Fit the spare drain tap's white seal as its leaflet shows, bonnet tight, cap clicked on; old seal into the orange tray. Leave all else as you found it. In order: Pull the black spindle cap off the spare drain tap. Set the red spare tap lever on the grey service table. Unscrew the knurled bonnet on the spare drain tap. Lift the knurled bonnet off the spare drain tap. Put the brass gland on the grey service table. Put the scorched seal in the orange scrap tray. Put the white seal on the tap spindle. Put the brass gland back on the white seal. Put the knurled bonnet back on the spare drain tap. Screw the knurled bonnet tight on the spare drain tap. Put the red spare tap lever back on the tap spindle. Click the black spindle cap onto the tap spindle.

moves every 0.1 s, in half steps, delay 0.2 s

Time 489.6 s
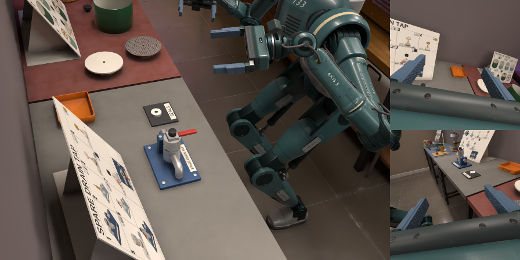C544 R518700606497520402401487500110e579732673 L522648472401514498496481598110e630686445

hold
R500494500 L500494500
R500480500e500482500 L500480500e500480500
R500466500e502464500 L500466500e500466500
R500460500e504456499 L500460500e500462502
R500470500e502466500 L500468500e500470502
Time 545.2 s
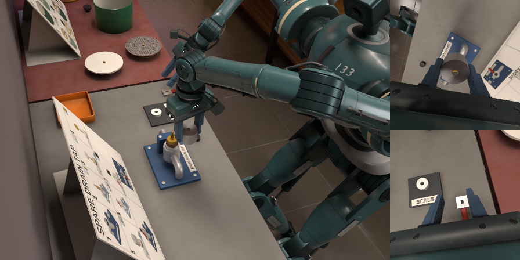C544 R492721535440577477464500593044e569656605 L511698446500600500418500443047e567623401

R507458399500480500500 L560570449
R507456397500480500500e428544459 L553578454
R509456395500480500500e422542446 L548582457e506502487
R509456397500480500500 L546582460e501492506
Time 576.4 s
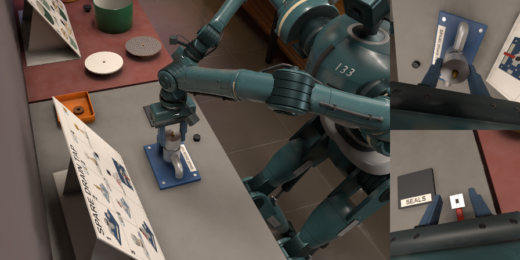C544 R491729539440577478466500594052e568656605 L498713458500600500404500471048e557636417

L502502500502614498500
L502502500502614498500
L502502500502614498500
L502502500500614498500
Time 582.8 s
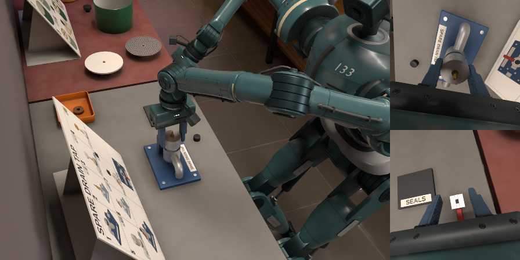C544 R491729539440577478466500594052e568656605 L498713458500600500410500457047e557636417

L502502502502618498500
L502502502502618498500
L502502502502618498500
L502500502502618498500
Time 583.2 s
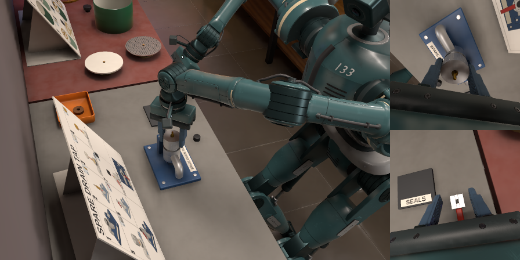C544 R491729539440577478466500594052e568656605 L498714458499600500411500546047e556640414

L502502502502618500500
L502502502502616500500e499506496
L502502502502616500500
L502500502502618500500
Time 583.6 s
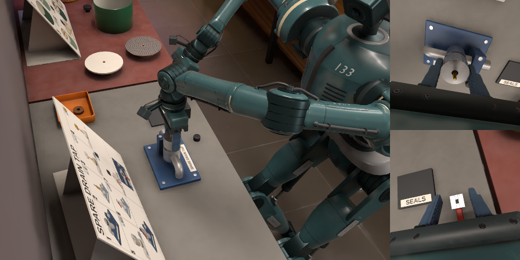C544 R491729539440577478466500594052e568656605 L498714458500600500474500597047e556643412

L502500502502616500500
L502500502502618500500
L502500502502618498500
L502500502502616498500
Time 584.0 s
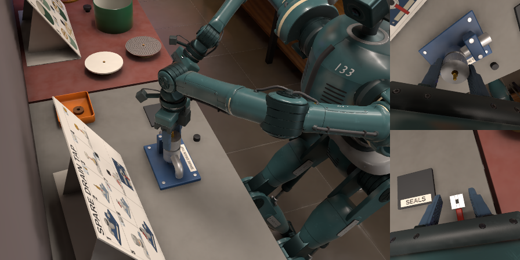C544 R491729539440577478466500594052e568656605 L498714458499600499554501584047e556645411

L502500502504616497500
L502500502504616497500
L502502502502616498500
L502502502502616498500
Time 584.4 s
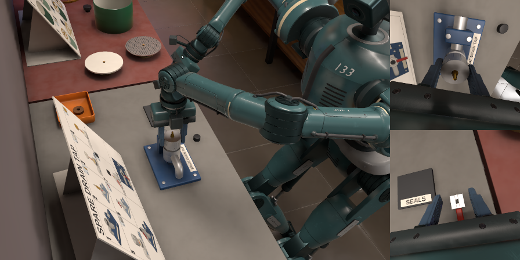C544 R491729539440577478466500594052e568656605 L498714458499600500599501516047e555648410

L502502502502616498500
L502502502500616498500
L502502502500614498500
L502502502500618498500e497506505
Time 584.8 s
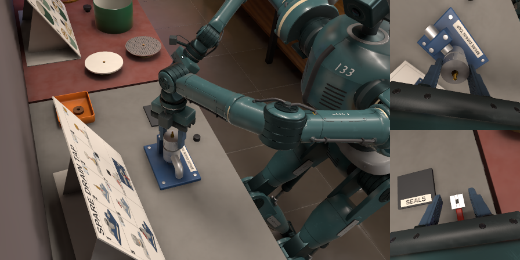C544 R491729539440577478466500594052e568656605 L498714458499600500578501438047e555650409

L500502502500618498500
L500502502500616498500
L500502502500614498500
L500502502500608500500
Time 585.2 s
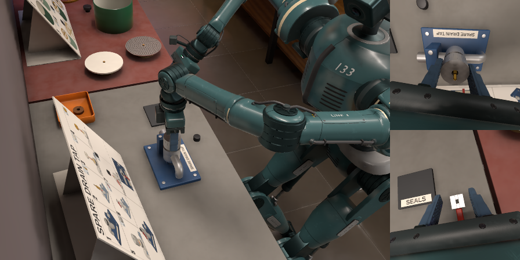C544 R491728539440577478466500594052e568656605 L498714458500600500506500400047e555652409

L500500502500570500500
hold
hold
L500500502500500500500
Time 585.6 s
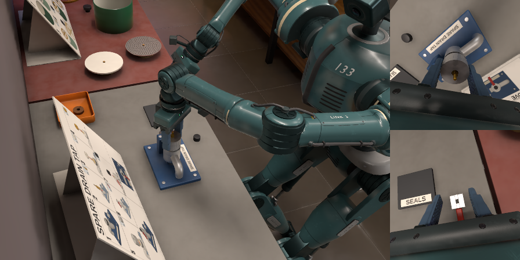C544 R491729539440577478466500594052e568656605 L499714458500600500447500415047e555653409

L500500502500498500519
L500500502500488500500
L500500502500472500500
L500500500500438500500
L500500498500406500500
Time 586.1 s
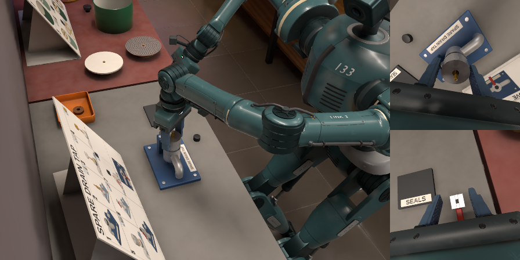C544 R491729539440577478466500594052e568656605 L499714458500600500449500414058e555653409

L500500498498390500500e502486502
L500500498498388500500
L500500502500388500500
L500500500500386500500
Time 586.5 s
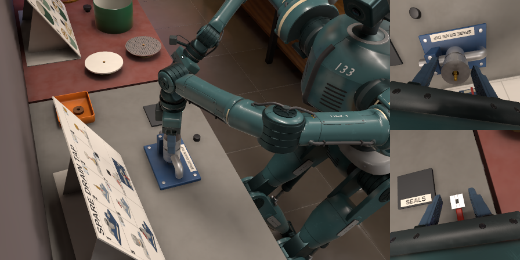C544 R491729539440577478466500594052e568656605 L499714458500600500506500400066e555652409

L500500500498388500500
L500500500498390500500
L500500500498388500500
L500500500500388500500
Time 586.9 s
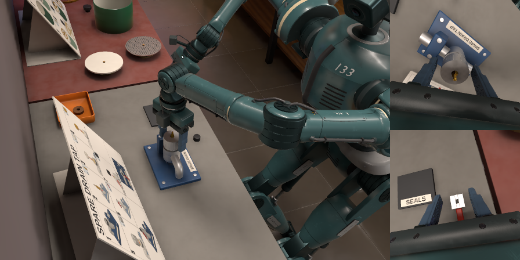C544 R491728539440577478466500594052e568656605 L499714458500600500576500435066e555650409

L500500500500386500500
L500500500498386500500
L500500500498388500500e501484506
L500500500498388500500
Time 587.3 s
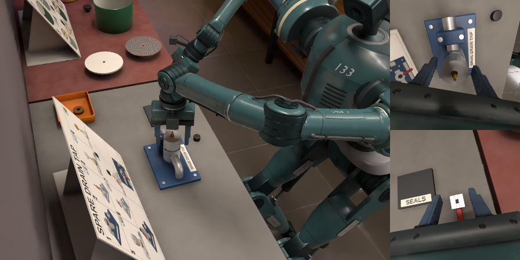C544 R491729539440577478466500594052e568656605 L499714458500600500599500511066e555649410

L500500500498388500500
L500500500498388500500
L500500500498388502500
L500500500498388502500
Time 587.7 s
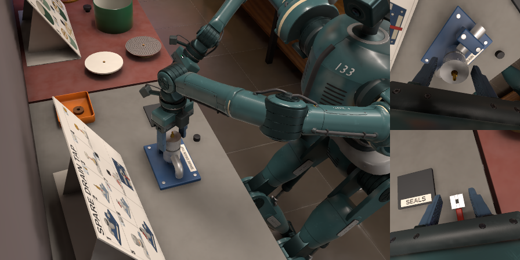C544 R491729539440577478466500594052e568656605 L499714458500600500561500579066e555646411

L500500500500388500500
L500500500500386500500
L500500500498386500500e504482510
L500500500498388500500
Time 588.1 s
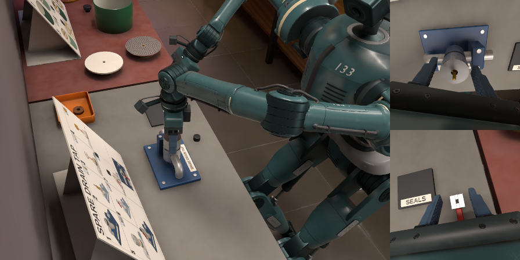C544 R491729539440577478466500594052e568656605 L499714458500600500485500599066e556644412

L500498500498388500500
L500500498500386500500
L500500500500388500500
L500500500498388500500
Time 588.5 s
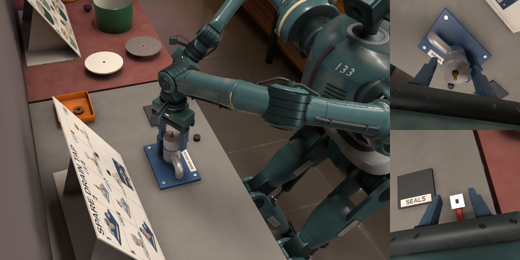C544 R491729539440577478466500594052e568656605 L499714458500600500418500557066e556641413

L500500500498388500500
L500500500498394500472
L500500500500426500500
L500500500500470500500
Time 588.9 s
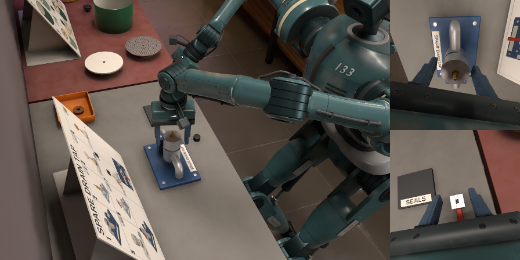C544 R491729539440577478466500594052e568656605 L498714458500600500402500480066e557638415

L500500500500534500500
L502500500502586498500
L502500500502610498500e498512490
L502500500502616500500
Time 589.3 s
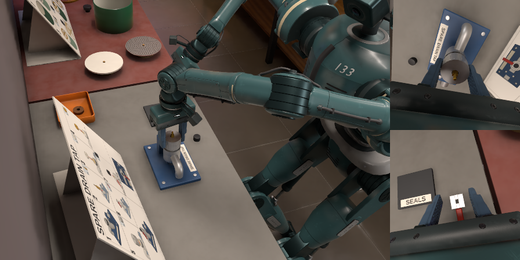C544 R491729539440577478466500594052e568656605 L498714458500600500409500458047e557637416

L502500500502618500500
L502500500502618498500
L502500500502618498500
L502500500502614498500
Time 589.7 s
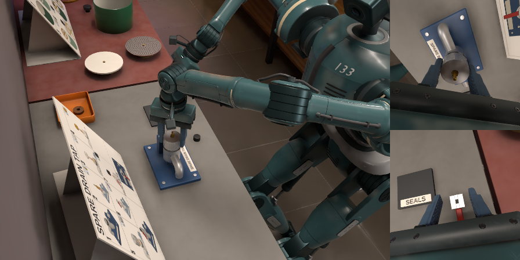C544 R491729539440577478466500594052e568656605 L498714458499600500407500537047e556640414

L500500500502616500500
L500500500502616500500
L500500502502616500500
L500500502502614500500
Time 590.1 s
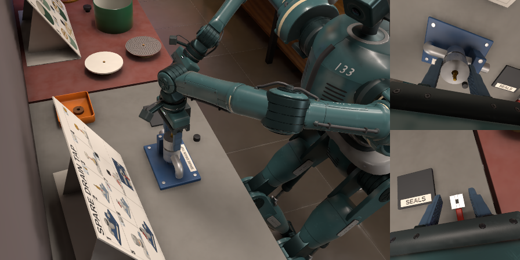C544 R491729539440577478466500594052e568656605 L499714458500600500455500589047e556644412

L500500502502616500500
L500500502502616500500e500504498
L500500502502616500500
L500500502502616498500
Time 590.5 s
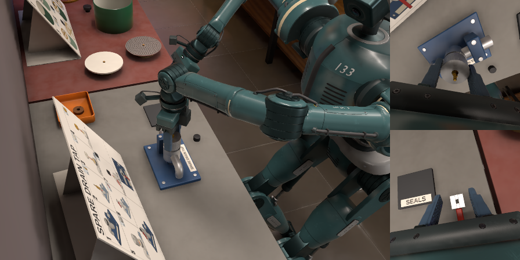C544 R491729539440577478466500594052e568656605 L498714458500600499546501589047e555646411

L500500502502616498500
L500500502504614497500
L500500502504616497500
L502500502502616498500
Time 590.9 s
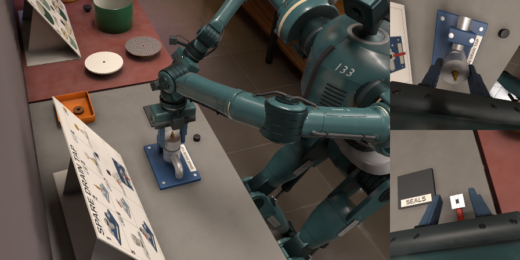C544 R491729539440577478466500594052e568656605 L498714458499600499597501526047e555648410

L502500502502618498500
L502500502502618498500
L502500502500616498500
L502500502500616498500
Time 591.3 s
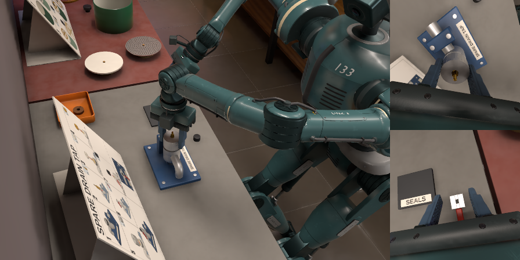C544 R491729539440577478466500594052e568656605 L498714458499600500584501446047e555650409

L502500502500616498500
L502500502500616498500
L502500502500616498500
L502500502500608498500e499502504
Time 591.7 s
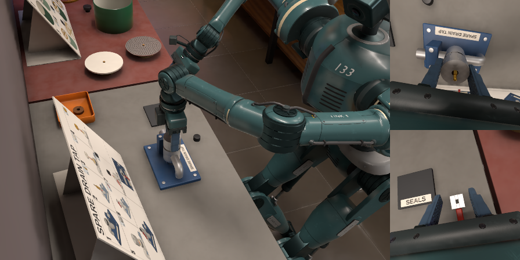C544 R491729539440577478466500594052e568656605 L498714458499600500517500401047e555652408

L502500502500570498500
L502500502500528498500
hold
hold
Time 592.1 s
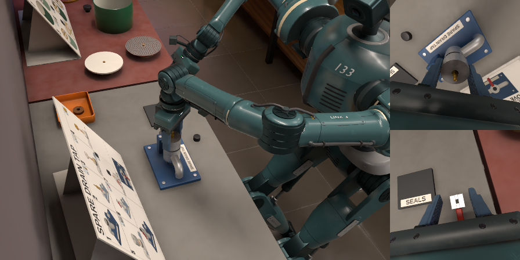C544 R491729539440577478466500594052e568656605 L498714458500600500451500413047e555653409

L502500502500488500518
L502500502500470500500
L500500502500436500500
L500500498500406500500
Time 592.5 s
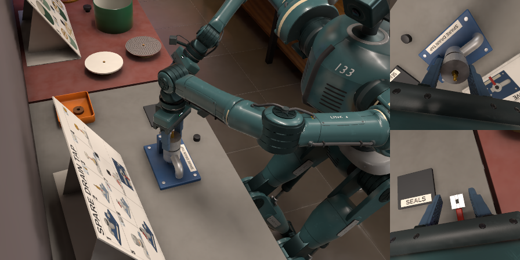C544 R491729539440577478466500594052e568656605 L498714458500600500449500414049e555653409

L500500498500392500500
L500500500498388500500
L500500500498386500500
L500500500500386500500e499488504
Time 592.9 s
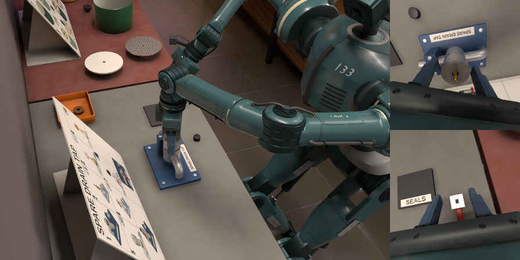C544 R491729539440577478466500594052e568656605 L499714458500600500505500400065e555653409

L500500500500388500500
L500500500500388500500
L500500500498388500500
L500500500498388500500
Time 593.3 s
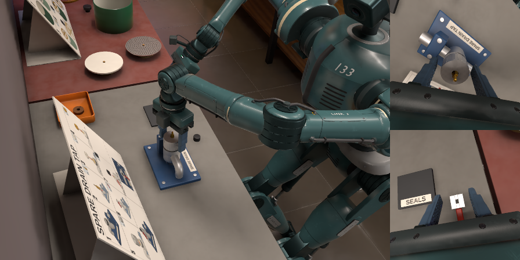C544 R491728539440577478466500594052e568656605 L499714458500600500577500436065e555651409

L500500500500388500500
L500500500500388500500
L500498500498388500500
L500500500498386500500e501486506
